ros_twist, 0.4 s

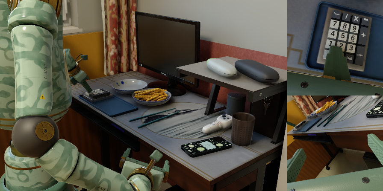R 315 -269 47, 50 86 -9, 82 -51 -27, 110. L 305 418 48, 53 15 -84, 25 -97 -1, 0. Base. Camera -30 -1086 579, 36 87 -35, 92 -38 -1

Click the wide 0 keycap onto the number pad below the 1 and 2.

right_twist: {linear: {x: 0.000, y: 0.000, z: 0.000}, angular: {x: 0.00, y: 0.00, z: 0.00}}
right_gripper: {position: 0.110}
left_twist: {linear: {x: 0.030, y: -0.008, z: 0.075}, angular: {x: 0.09, y: -0.33, z: 0.00}}
left_gripper: {position: 0.001}
cmd_vel: {linear: {x: 0.001, y: 0.000}, angular: {z: -0.001}}
